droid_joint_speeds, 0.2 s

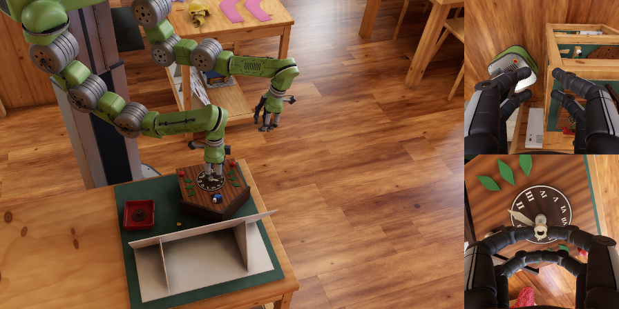R joints -25 29 23 62 120 148 19, 573 28 114, 3 1 -100, -57 82 -1, 12, tips 19 -15 130, 18 13 131, -18 6 130, -18 -6 130. L joints 18 18 69 15 129 149 -108, 551 311 143, -14 -21 -97, 85 -52 -1, 27, tips 18 21 147, 18 -22 146, -18 -22 146, -18 22 146. Torso joints 684. Base. Camera 1287 -717 1277, -45 53 -72, 74 68 3

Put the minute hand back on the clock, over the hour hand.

[0.01, -0.01, 0.01, 0.01, 0.00, 0.01, -0.01, 1.00, 0.000, 0.000, 0.000, 0.000, 0.000, 0.000, 0.000, 0.000, 0.000, 0.000, 0.000, 0.000, 0.00, 0.00, 0.00, 0.00, 0.00, 0.00, 0.00, 0.78, 0.000, 0.000, 0.000, 0.000, 0.000, 0.000, 0.000, 0.000, 0.000, 0.000, 0.000, 0.000, 0.000, 0.000, 0.000, 0.00]
